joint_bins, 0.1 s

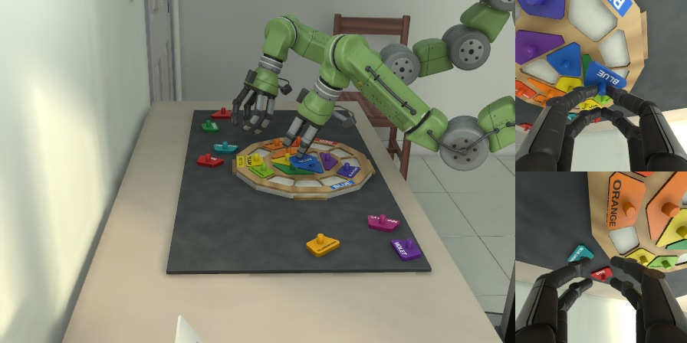R joints -10 25 37 50 160 109 24, 686 -30 89, 31 31 -90, -69 73 1, 27, tips 18 -21 146, 18 22 147, -18 21 147, -18 -22 146. L joints -9 -10 49 90 133 132 38, 545 120 99, 40 -9 -91, 22 98 0, 7, tips 18 12 146, 18 -11 146, -18 -5 144, -18 6 144. Torso joints 647. Base. Camera 430 1423 632, 14 -90 -42, -99 -16 2

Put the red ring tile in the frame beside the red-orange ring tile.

120 140 116 122 127 107 159 54 128 128 128 128 128 128 128 128 128 128 128 128 128 118 131 136 127 132 123 0 128 128 128 128 128 128 128 128 128 128 128 128 128 128 128 128
